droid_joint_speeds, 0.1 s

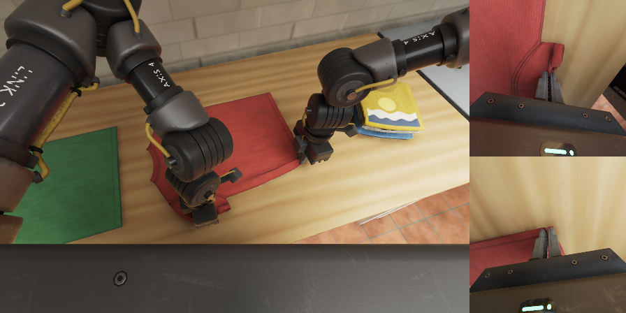R joints 98 25 -123 119 -60 -8 73, 430 -197 15, 1 0 -100, -96 -29 -1, 5. L joints 98 -7 -124 137 -59 -18 -26, 275 72 15, 0 0 -100, -96 -29 0, 3. Torso joints 699. Base. Head 0 60. Camera 116 0 577, 50 0 -87, 0 -100 0

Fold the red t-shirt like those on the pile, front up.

[0.04, 0.02, 0.02, 0.03, -0.02, 0.04, 0.01, 0.94, 0.08, 0.00, 0.05, 0.08, -0.01, 0.05, 0.08, 0.98, 0.000, 0.000, 0.000, 0.00, 0.00, 0.00]
